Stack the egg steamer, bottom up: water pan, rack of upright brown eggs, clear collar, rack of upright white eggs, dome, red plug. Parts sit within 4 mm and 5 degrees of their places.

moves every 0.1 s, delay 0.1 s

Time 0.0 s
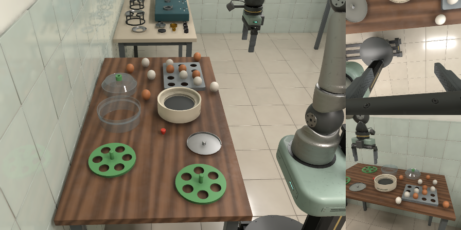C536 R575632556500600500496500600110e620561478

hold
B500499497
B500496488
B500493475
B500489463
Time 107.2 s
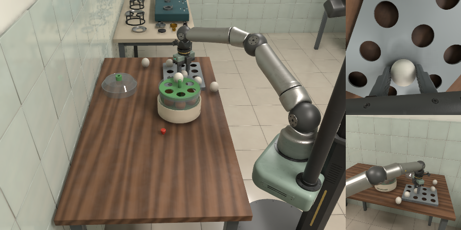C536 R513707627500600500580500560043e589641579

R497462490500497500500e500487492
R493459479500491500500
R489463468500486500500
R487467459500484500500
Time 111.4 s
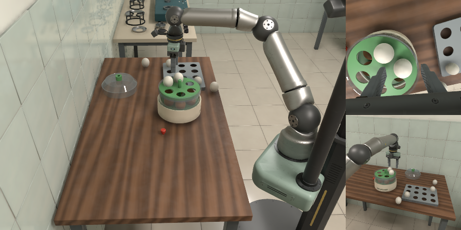C536 R503666572500600500514500599062e591616560

R533511543e527502514
R533514542e525504514
R531518540
R530522540
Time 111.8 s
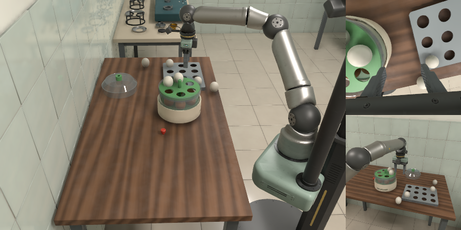C536 R517671591500600500514500599062e603616566

R529527538
R526533533e518513515
R520539525e514516516
R514541518e510515514
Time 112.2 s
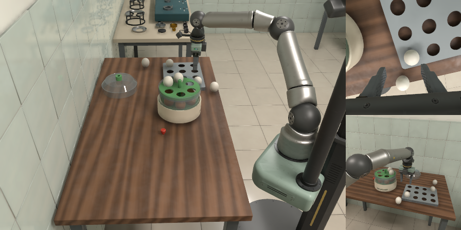C536 R529685607500600500514500599062e612620572

R507532510
R502521503
R501510500
R500503500
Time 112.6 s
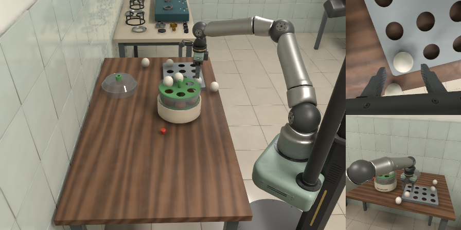C536 R531697611500600500514500599062e614625577

hold
hold
R500504500
R500511500
R500518500
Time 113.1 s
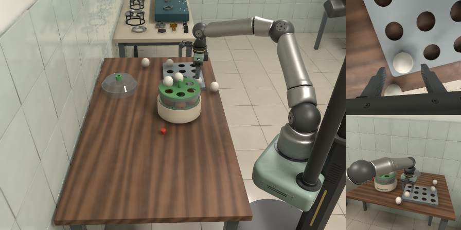C536 R531698611500600500514500599062e614626577

R500522500
R500519500
R499513500e500507505
R500506499
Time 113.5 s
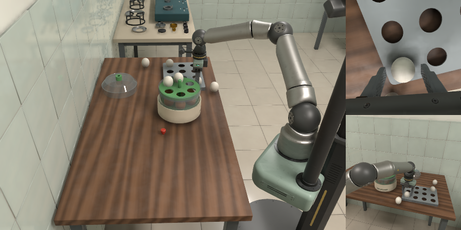C536 R531706611500600500514500599062e614628579

hold
hold
R500500500500500500480
hold
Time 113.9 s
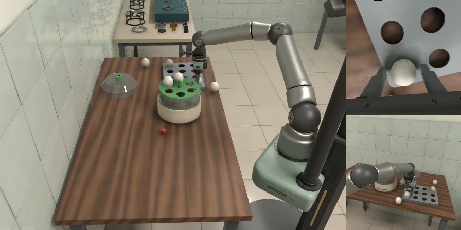C536 R531708611500600500514500599062e614629580

hold
hold
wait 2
R500493500
R500484500
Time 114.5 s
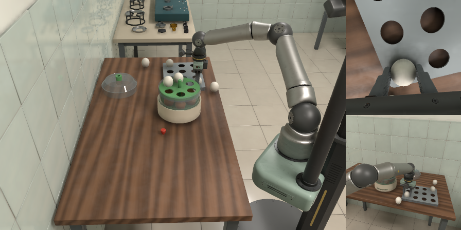C536 R531708611500600500514500599043e614629580

R499471498
R498461495500499500500
R495458484e500484488
R492460474500498500500
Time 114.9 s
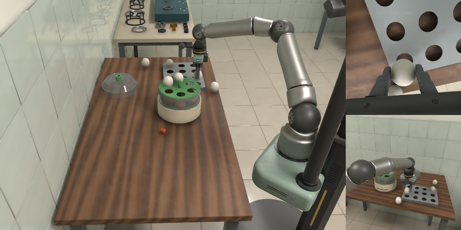C536 R531696610500600500513500599043e614624576

R491464467500498499500
R489468462500498499500
R487472459500497500500
R488474457e496485484
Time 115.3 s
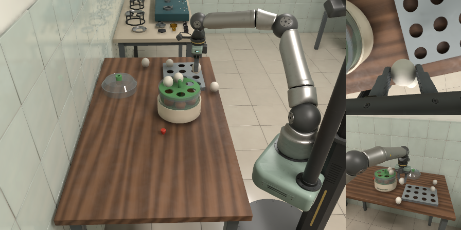C536 R527680596500600500511500599043e613616569

R488476456499498500500
R487478457499498500500
R487480458500498500500
R489483461500498500500e493491486
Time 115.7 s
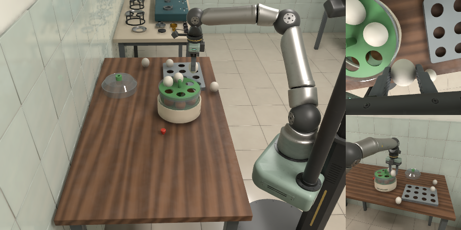C536 R523670579500600500508500600043e611609561

R492487472
R495492483
R498496492
R499499498
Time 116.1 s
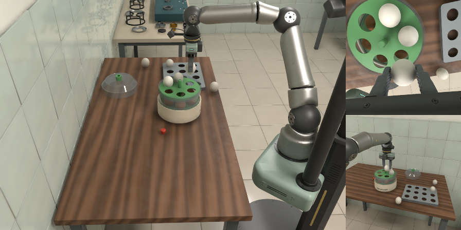C536 R519663564500600500505500600043e609606556

hold
hold
R500513500
R500527500
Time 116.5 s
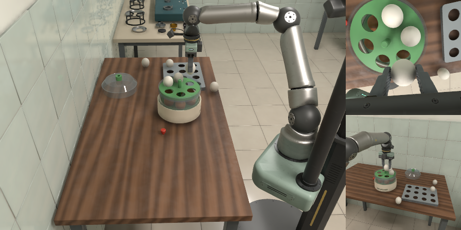C536 R519663563500600500506500600043e609606555

R500531501
R500529500e500507510
R500522499
R500513500
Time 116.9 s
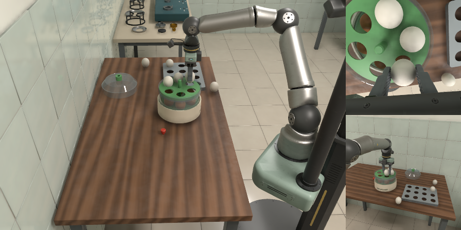C536 R519674563500600500506500600043e608608559

R500506500
R500503501500500500508
R500501500
hold
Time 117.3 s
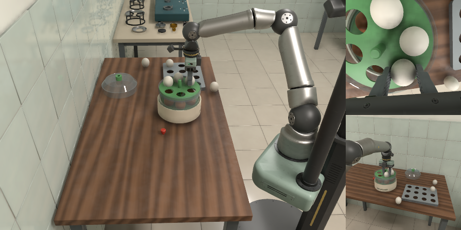C536 R519679563500600500505500600051e608609560

hold
R500500500
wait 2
R500493500
R500485500
R501475501500499500500
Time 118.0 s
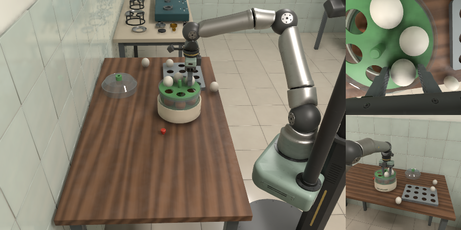C536 R519679563500600500505500600051e608608559

R504471504500497500511
R512480512500493500500e512499501
R520494521500488500500e519504509
R524507526500485500500
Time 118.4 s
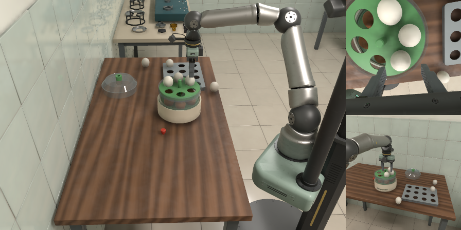C536 R521668565500600500500500600062e611607558

R525514526500483500500
R524518525500483500500
R522518523500484500500
R518515519500487500500e516512514
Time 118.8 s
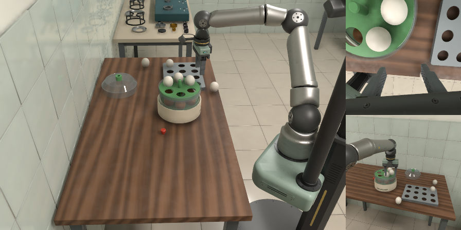C536 R531673577500600500475500597062e621610563

R515514517500488500500
R517517519500487500500
R521520521500484500500
R523523523500483500500
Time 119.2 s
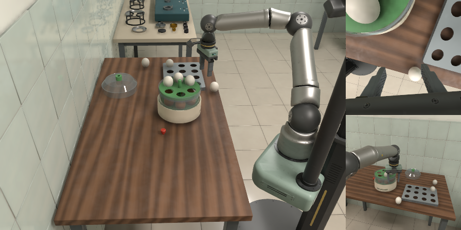C536 R539680586500600500456500590062e628615569

R522525523501483500500
R520526522501483499500e517520515
R518526519500485499500
R512522513500490500500
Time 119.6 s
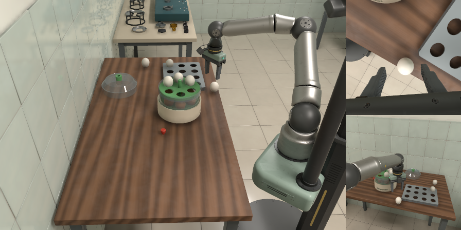C536 R548691596500600500433500575062e636623575

R506515506
R502508502500499500500
hold
R500500500
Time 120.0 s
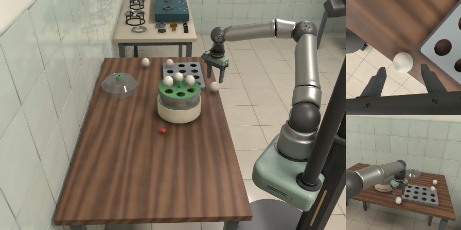C536 R552698600500600500427500568062e639627578

hold
R500501500
R500505500
R500510500
R500518500
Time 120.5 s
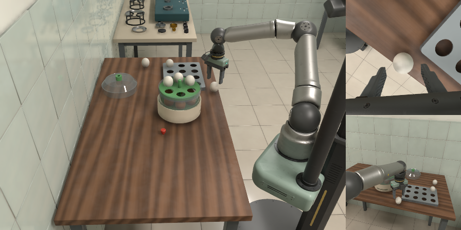C536 R552700600500600500427500568062e639627578

R500522500
R500519500
R500512500e500507504
R500506500e501505503
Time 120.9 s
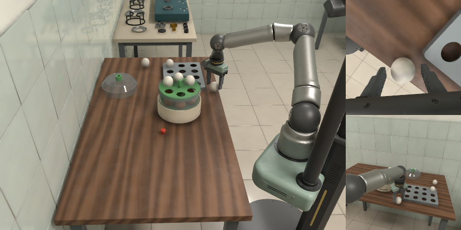C536 R552708600500600500427500568062e638630580

hold
hold
R500500500500500500480
hold
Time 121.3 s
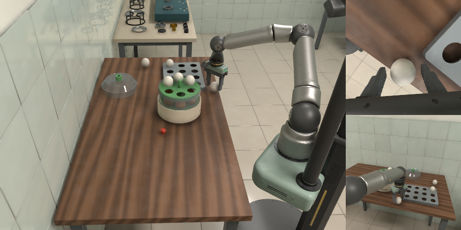C536 R552709600500600500427500568062e638631581

hold
hold
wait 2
R500494500500500500497
R499485500500499500508
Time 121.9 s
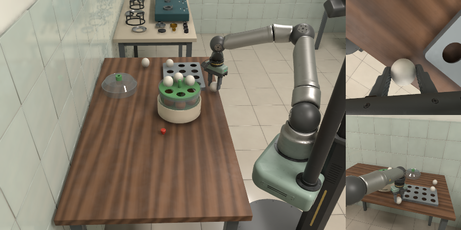C536 R552709600500600500427500568043e638631581

R498473498500495500500
R497464495500491500500e501490493
R494461490500487500500e499491493
R491462486500484500500e495491494
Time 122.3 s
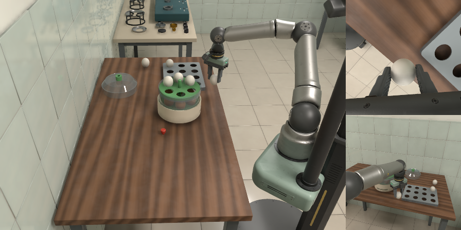C536 R551698599500600500422500563043e639627579

R487463482500482500500e491491495
R485466478500482500500e489491495
R483471474500483500500e486492496
R481474472500483500500e484493497
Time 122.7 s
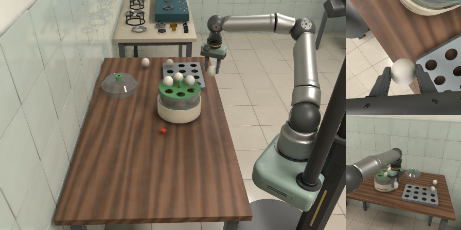C536 R545680589500600500407500537043e635623576

R480477471500483500500e482494497
R481481472500485500500e482496497
R484486476500487500500
R486489480500489500500
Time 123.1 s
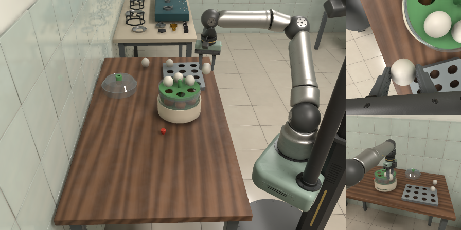C536 R538671578500600500401500516043e628620574

R485488478500489500500
R482487473500486500500
R479487468500484500500
R477487466499484500500e473500497
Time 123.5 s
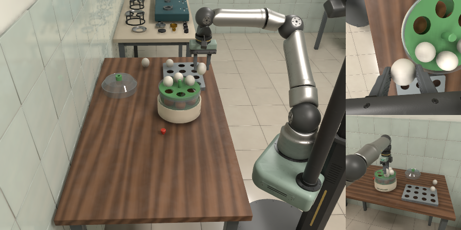C536 R530665565500600500400500493043e621619572

R477489467499485500500e472501497
R479494470500487500500e474500496
R485501478500492500500
R492506488500497500500
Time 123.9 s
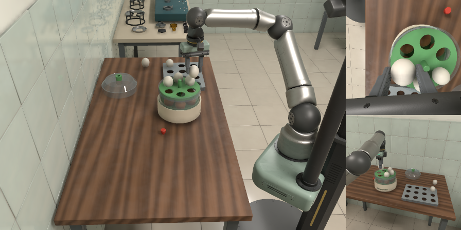C536 R521661551500600500404500472043e609618570

R497505496
R499502498
hold
hold
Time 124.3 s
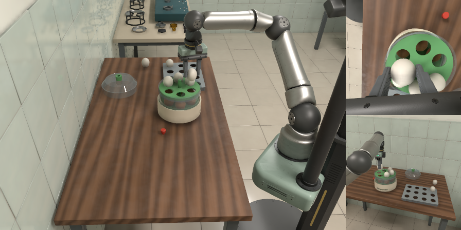C536 R519663549500600500404500471043e606619570

R501513500
R502526500
R501530500
R500528500e500511509
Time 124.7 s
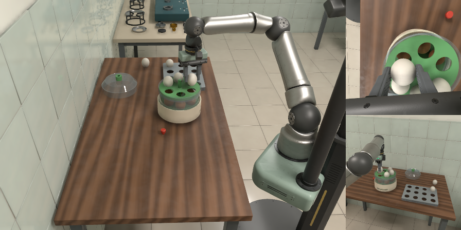C536 R520670549500600500404500471043e607620571

R500522500
R500514500
R501506500
R500503501500499500510
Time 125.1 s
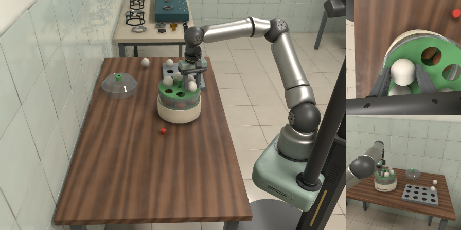C536 R520679549500600500404500471043e607624574

R500501500500499500508
R500501500500500500500
hold
hold
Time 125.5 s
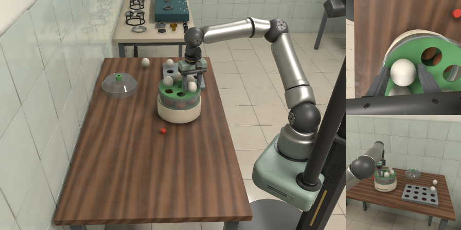C536 R520679549500600500404500470051e607624574

hold
R500492500
R500483501
R498474503
R495470510501500500511
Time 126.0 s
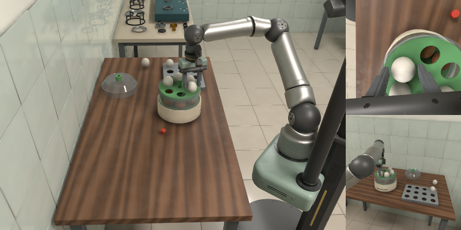C536 R520676549500600500404500470051e607622573

R488477525505498502500
R482489541510497503500e490502499
R478500550513496504500e489506502
R476506553515496505500e490506502
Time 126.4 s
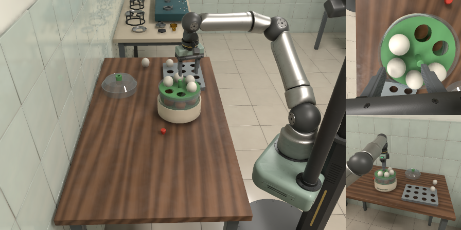C536 R515666560497600508405500468062e604621571

R476509553515495505500e491507503
R475511553515495506500e492508504
R475512553516495507500e493510505
R476512552516495507500e493511506
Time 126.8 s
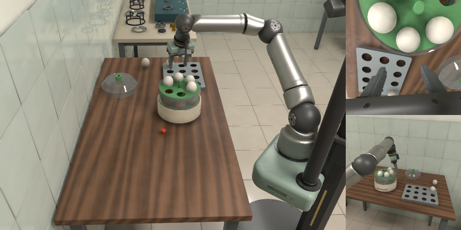C536 R504669583488595528408500462062e600624572

R476512552516495507500e493512507
R475512551516495507500e493514508
R475512551515495507500e492516508
R475512551515495508500e493517508
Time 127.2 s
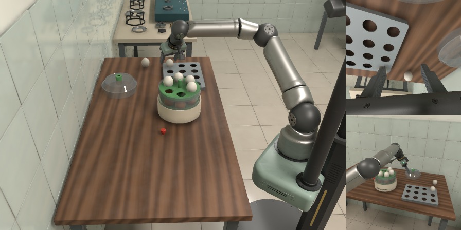C536 R492674605476585548411500455062e597630575

R476512550515495508500e492519509
R475512550515495508500e491522509
R475512551515495509500e490523508
R475514549514495509500e489527508
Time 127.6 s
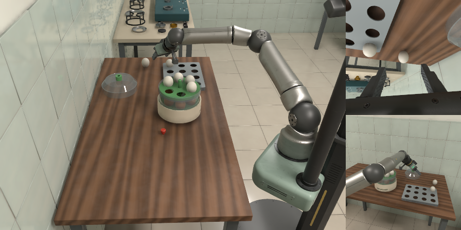C536 R481679628463569562414501449062e592638579

R476516548514495509500
R476518547514495509500
R478522541512495509500
R482525535509496507500e484538504
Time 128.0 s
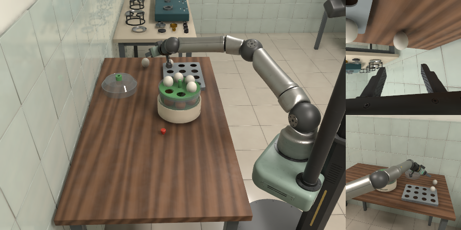C536 R471685647452552571417500444062e585651581

R489523523506497504500e488530503
R494519510
R498510502
R499504500500500501500
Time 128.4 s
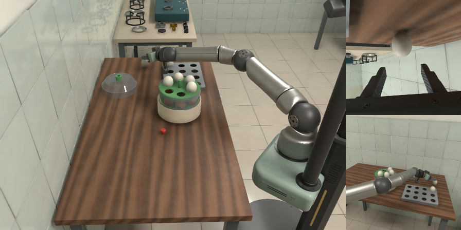C536 R464695659445540573420500440062e580662582

hold
hold
R497506503
R495512507
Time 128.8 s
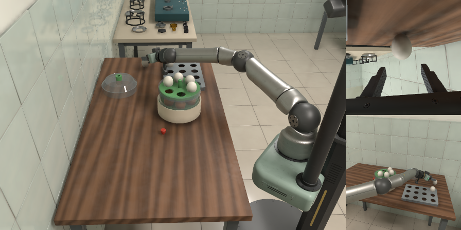C536 R464696659444539573420500440062e580663582

R491521511
R490524515
R491522512
R495513507
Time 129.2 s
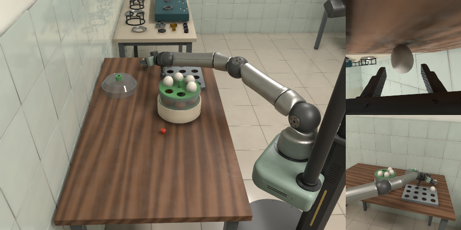C536 R460704664444539573420499440062e572671578

R498506503
hold
hold
R500500500500500500480
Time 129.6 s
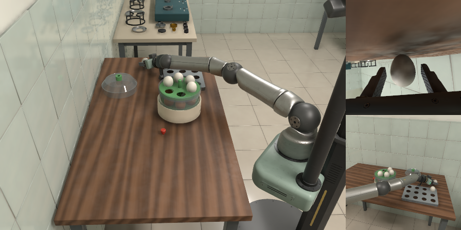C536 R459708666444539573420500440062e569675576

hold
hold
hold
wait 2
R500493500
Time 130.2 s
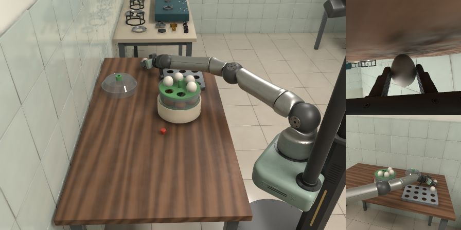C536 R459708666444539573420500440044e569675576

R500484499
R502471496500501500500e505484503
R504461491500503500500e509476504
R507458482500506500500e514467503
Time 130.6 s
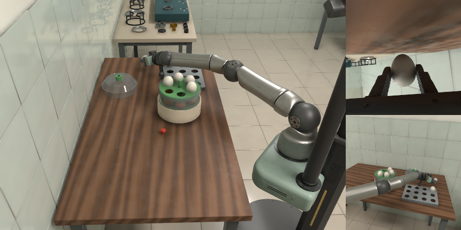C536 R459703666444539573420500440044e570671577

R510460474500508500500e516463502
R513465467500508500500e518461500
R515471462500508500500e517463498
R516477458500509499500e514468496
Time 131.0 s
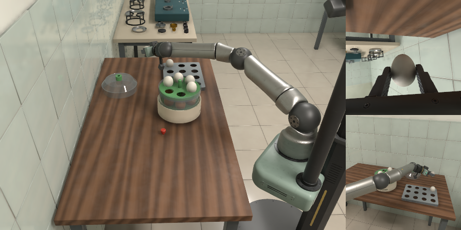C536 R464683654453539579414499449044e577655578

R516481455500509499500e511471494
R517485454500509500500e509473492
R517488453499509500500e506476490
R517490452499509500500e503478489
